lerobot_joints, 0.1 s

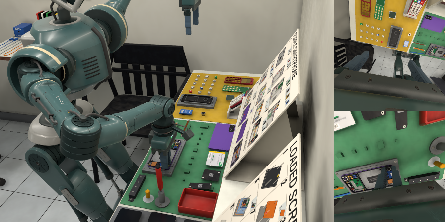R joints 83 42 -101 115 -101 78 -106, 388 -150 33, 0 -1 -100, 0 -100 1, 15. L joints -12 122 30 110 125 -92 33, 365 337 320, 0 0 -100, 0 -100 0, 110. Torso joints 367. Base. Camera 698 -992 759, -28 81 -51, 95 29 -7
{"right_j1.pos": 83.2, "right_j2.pos": 42.4, "right_j3.pos": -101.3, "right_j4.pos": 114.7, "right_j5.pos": -101.4, "right_j6.pos": 78.4, "right_j7.pos": -105.7, "right_grip.pos": 13, "left_j1.pos": -12.4, "left_j2.pos": 122.2, "left_j3.pos": 30.1, "left_j4.pos": 110.1, "left_j5.pos": 124.6, "left_j6.pos": -92.0, "left_j7.pos": 32.9, "left_grip.pos": 100, "t1.pos": 367.4, "forward.pos": 0.0, "left.pos": 0.0, "turn_left.pos": 0.0}

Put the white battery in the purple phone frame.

{"right_j1.pos": 83.5, "right_j2.pos": 42.3, "right_j3.pos": -101.0, "right_j4.pos": 114.6, "right_j5.pos": -100.9, "right_j6.pos": 78.7, "right_j7.pos": -105.6, "right_grip.pos": 13, "left_j1.pos": -12.4, "left_j2.pos": 122.2, "left_j3.pos": 30.1, "left_j4.pos": 110.1, "left_j5.pos": 124.6, "left_j6.pos": -92.0, "left_j7.pos": 32.9, "left_grip.pos": 100, "t1.pos": 367.5, "forward.pos": -0.1, "left.pos": 0.0, "turn_left.pos": 0.0}
